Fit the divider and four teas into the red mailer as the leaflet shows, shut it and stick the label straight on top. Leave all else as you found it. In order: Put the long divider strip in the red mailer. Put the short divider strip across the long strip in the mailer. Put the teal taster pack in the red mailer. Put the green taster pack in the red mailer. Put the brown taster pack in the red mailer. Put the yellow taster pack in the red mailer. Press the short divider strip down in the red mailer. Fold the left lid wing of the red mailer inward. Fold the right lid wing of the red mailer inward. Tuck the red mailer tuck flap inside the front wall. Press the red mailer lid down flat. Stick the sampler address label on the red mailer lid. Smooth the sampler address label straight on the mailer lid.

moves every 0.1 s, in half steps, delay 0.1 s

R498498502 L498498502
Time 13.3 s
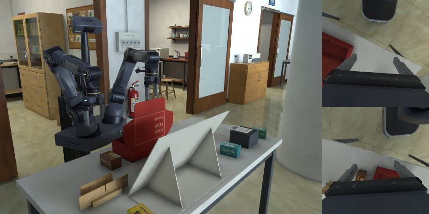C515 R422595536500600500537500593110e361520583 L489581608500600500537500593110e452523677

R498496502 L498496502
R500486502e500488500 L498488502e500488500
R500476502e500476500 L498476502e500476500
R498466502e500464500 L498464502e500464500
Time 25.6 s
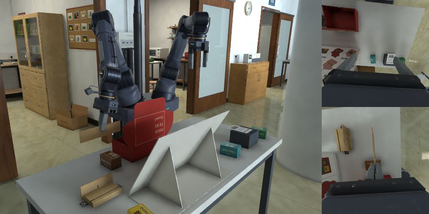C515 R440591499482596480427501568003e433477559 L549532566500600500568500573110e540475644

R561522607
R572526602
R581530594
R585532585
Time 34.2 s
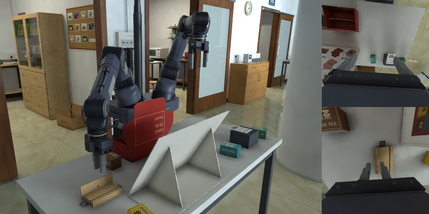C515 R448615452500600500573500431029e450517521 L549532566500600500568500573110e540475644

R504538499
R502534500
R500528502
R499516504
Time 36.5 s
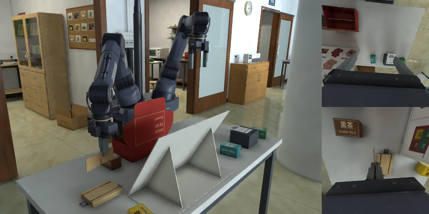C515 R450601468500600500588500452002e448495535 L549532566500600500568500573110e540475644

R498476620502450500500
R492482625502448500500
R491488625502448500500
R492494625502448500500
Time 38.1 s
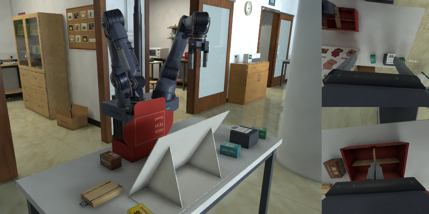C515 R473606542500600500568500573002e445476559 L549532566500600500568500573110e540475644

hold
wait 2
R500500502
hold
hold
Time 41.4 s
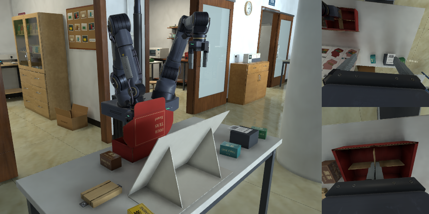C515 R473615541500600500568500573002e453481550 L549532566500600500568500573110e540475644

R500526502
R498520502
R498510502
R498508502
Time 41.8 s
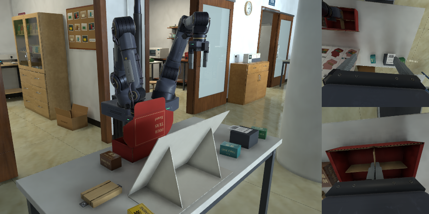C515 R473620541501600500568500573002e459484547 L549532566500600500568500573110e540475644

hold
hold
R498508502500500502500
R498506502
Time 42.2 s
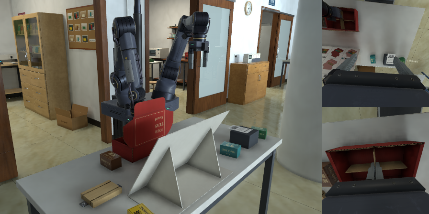C515 R473620540501600499568500573002e459485547 L549532566500600500568500573110e540475644

R498504502
R498502502
R498500502
R498498502
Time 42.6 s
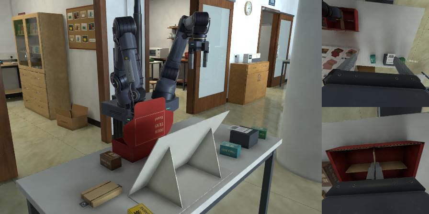C515 R473620540500600499568500573002e460484547 L549532566500600500568500573110e540475644

R498496502
hold
hold
hold
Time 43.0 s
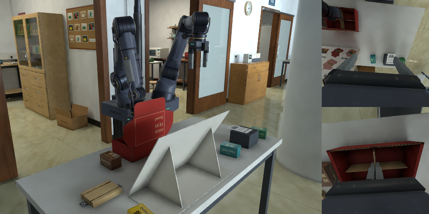C515 R473620540500600500568500573002e459484548 L549532566500600500568500573110e540475644

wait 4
R498498502
R498504502
R498510502
hold
hold
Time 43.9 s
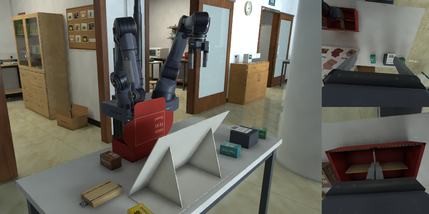C515 R473621541500600500568500573002e460485547 L549532566500600500568500573110e540475644

hold
R503508504
R505516503
R505518503
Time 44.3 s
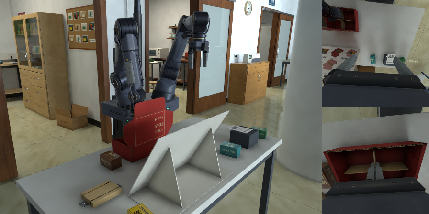C515 R474623541500600500568500573002e463487546 L549532566500600500568500573110e540475644

R502516502
hold
hold
R501500504
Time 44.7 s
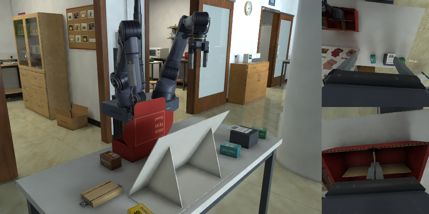C515 R474625541500600500568500573002e466488544 L549532566500600500568500573110e540475644

hold
hold
R498498502500500500514
hold
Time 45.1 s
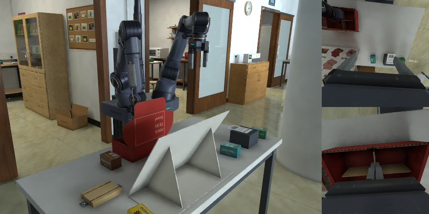C515 R474625541500600500568500573002e467488544 L549532566500600500568500573110e540475644

hold
hold
hold
hold
R500488502 L506510497498506500500
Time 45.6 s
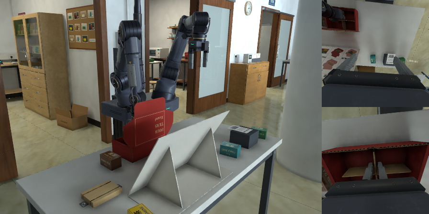C515 R474625541500600500568500573016e466488544 L549532566500600500568500573110e540475644

R500466502 L516532487496518503500
R501446504 L530558475492530503500
R501430504 L542582463489544506500
R497416494500498498500 L551598455485554507500
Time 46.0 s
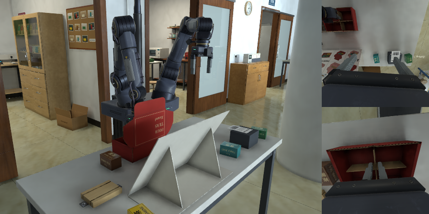C515 R474617541500600500568500573016e459483548 L554541561498600497580504560110e543477642

R490406477497496494500 L551600453483554505500
R484394462494492491500 L553602453482556501500
R480392453494490489500 L553602453482556501500
R480394451492492489500 L553600451480554499500
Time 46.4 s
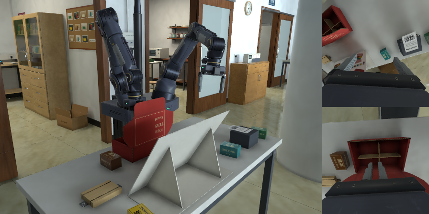C515 R471593533506600496564499577016e433473570 L566566549490599487598512517110e557489632

R479392449492492489500 L555602450480554499500
R479392449492490489500 L555602450477556498500
R479394449492490489500 L555600452477554496500
R479396449490492489500 L551596455477550494500
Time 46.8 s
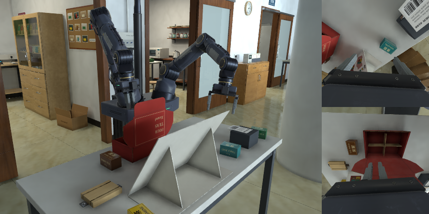C515 R467570522515598491559498581016e423471585 L578589538484596477596510474110e570506624

R482402452490492491500 L547592456479548493500
R486420462493494493500 L540578463481540493500
R487444472495496495500 L530556475485528494500
R491466485497498496500 L518530487491516497500
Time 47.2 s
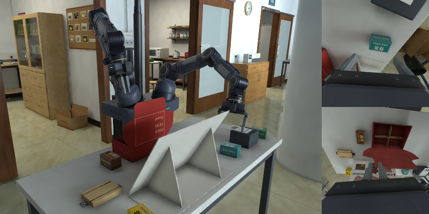C515 R464553514521597487555500584016e421471590 L587605530479593470585502447110e576524619

L507512495496508499500
R500496500
hold
hold
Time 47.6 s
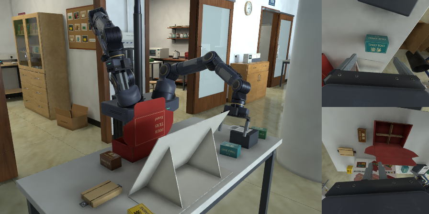C515 R463551513522597486555500584016e421471590 L588607529479593469583500444110e577527618

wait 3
L499496504
hold
L500496502
hold
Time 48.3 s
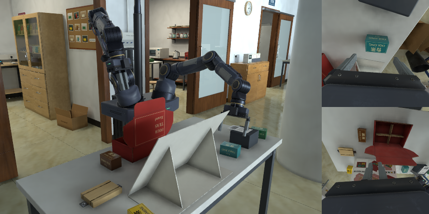C515 R463551513522597486555500584016e421471590 L588607529479593469583500444110e577527618

hold
L500522502
L502546502
L502556502
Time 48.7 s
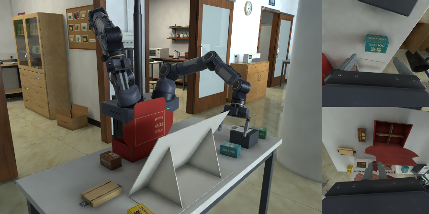C515 R463551513522597486555500584016e421471590 L588610529479593469583500444110e577530617

L502550502
L501542504
L501536504
L500520502
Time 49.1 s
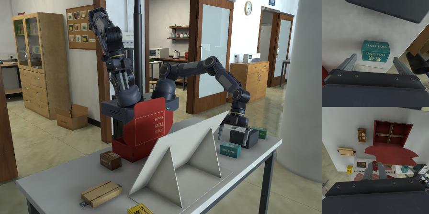C515 R463551512522597486555500584016e421471590 L588620529479593469583500444110e578535616

hold
L498498502
L498498502500500498468
hold
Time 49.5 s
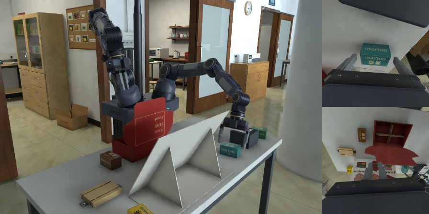C515 R463551513522597486555500584016e421471590 L588623529479593469583500444110e578536615

hold
hold
hold
hold
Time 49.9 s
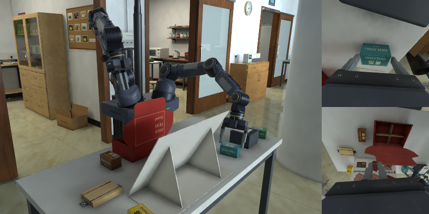C515 R463551513522597486555500584016e421471590 L588623529480593469583499444087e578536615

hold
hold
L501472504500500502493
L501446504500500502504
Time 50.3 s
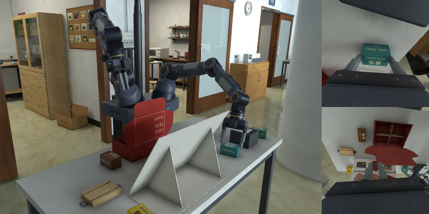C515 R463551512522597486555500584016e421471590 L588622529479593469583500444084e577536615

L500428502
L495420509500498500500
L482428537502484500500
L467444568506470499500
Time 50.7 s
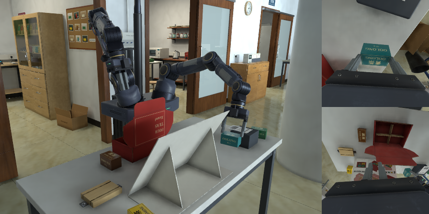C515 R463551512522597486555500584016e421471590 L587605532481593469585500448083e577522621

R499498504 L452454589508460499500
L442456599508454499500
L431460599508454499500
L426464593506454499500
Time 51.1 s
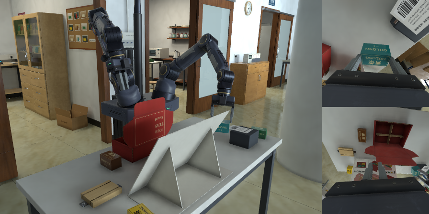C515 R463551513522597486555500584016e421471590 L577597549491595469597501474084e572502631

L417468587504454499500
L408472582504456499500
L400480571504458499500
L390486559502460498500
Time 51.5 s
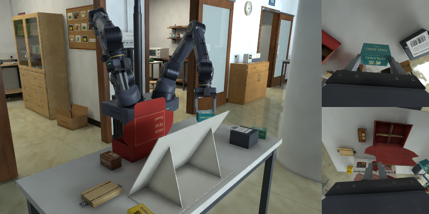C515 R463551513522597486555500584016e421471590 L559591567502595470600500508084e555482641

L383496540500462498500
L378504524500464498500
L377512504498466498500
L380516488498470498500
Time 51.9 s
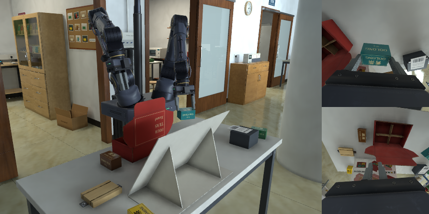C515 R463551513522597486555500584016e421471590 L530591574513595472592499538084e522473639

L384518471498474500500
L385520456496476501500
L393520443496476499500
L401518431496478499500
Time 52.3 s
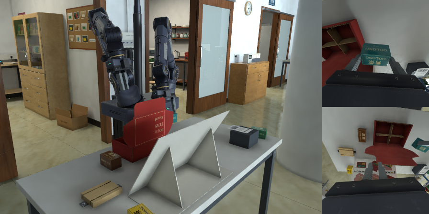C515 R463551512522597486555500584016e421471590 L508595567519595473584499554084e503477632

L410518422496482499500
L415518415496484501500
L421516406496486501500
L428516398496486499500
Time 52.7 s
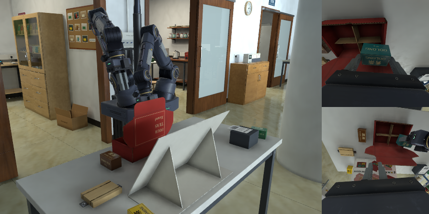C515 R463551513522597486555500584016e421471590 L489599549524594474576499565084e486489623

L439514403496488499500
L446512408496490501500
L461508425496492501500
L475506447
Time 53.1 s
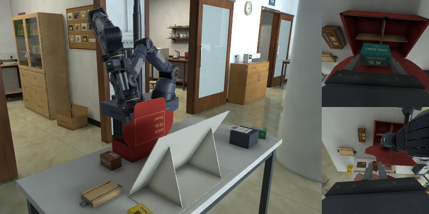C515 R463551512522597486555500584016e421471590 L476603528527593475570499572084e478507610

L487500474496498501500
L497498492
hold
L500498502
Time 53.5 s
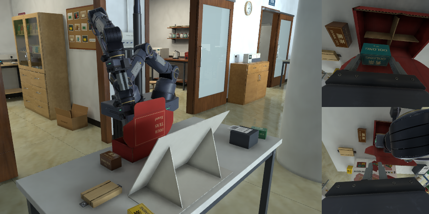C515 R463551513522597486555500584016e421471590 L474603522527593474568501573084e477515606

hold
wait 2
L500518502
L500536502502500498500
L500546502
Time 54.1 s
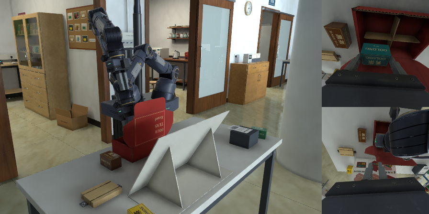C515 R463551513522597486555500584016e421471590 L474606522527593474568500573084e477516606

L500544502
L500538502
L500530500
L498524500
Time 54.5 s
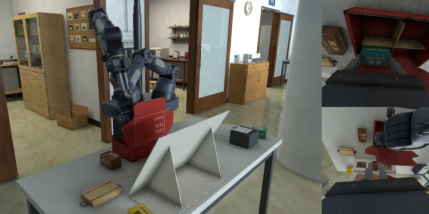C515 R463551513522597486555500584016e421471590 L474616522528593475568499573084e476523603

L498518500
L498514502
L500512502
L503514504e509508492
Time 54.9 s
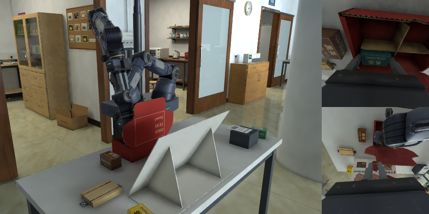C515 R463551513522597486555500584016e421471590 L473620522528593475568499573084e476526602

L503514504e511506492
L503506504
hold
hold
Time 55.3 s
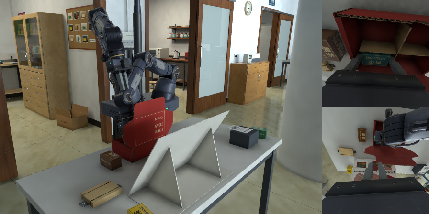C515 R463551513522597486555500584016e421471590 L473622522527593474568500573084e477526601

hold
L501500504500500500510
L501500504500500500505
hold
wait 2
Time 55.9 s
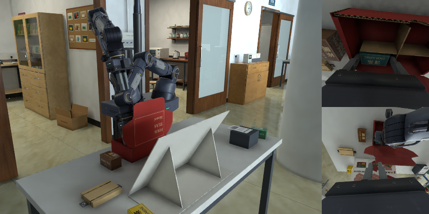C515 R463551513522597486555500584016e421471590 L473622522527593474568500573088e477526601

hold
L500494502
L500484502
L500468502
L500450502
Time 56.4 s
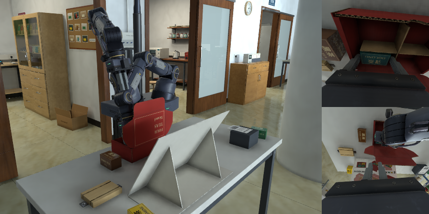C515 R463551512522597486555500584016e421471590 L474620522527593474568500573089e477524602

L504436510
L512428522500496500500
L530436548500490502500
L554460580501486506500
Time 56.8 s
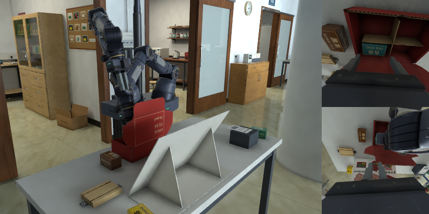C515 R463551512522597486555499584016e421471590 L475606525528593475567500574089e479511607

L569480600501482506520
L575484607501478506500
L576484603501478506500
L580484604501476508500
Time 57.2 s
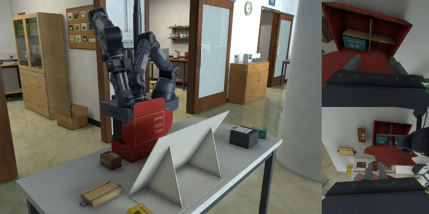C515 R463551513522597486555499584016e421471590 L488602543526594478558503582089e483497616

L582486600501476508500
L583486596501474508500
L588488593501472508500
L594488588501472508500
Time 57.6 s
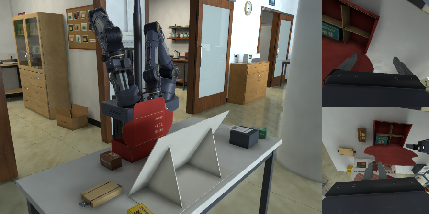C515 R463551513522597486555499584016e421471590 L508599567524596483539506592109e494482628

L598488579501470508500
L609490569501466508500
L614494552503464508500
L621496534503464508500
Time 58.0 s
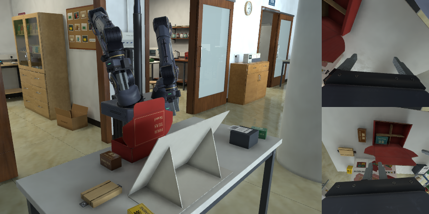C515 R463551513522597486555499584016e421471590 L527597581521597488520508598109e504476633

L625500520503462508500
L626504511503460508500
L625508508503460508500
L627510507503460506500
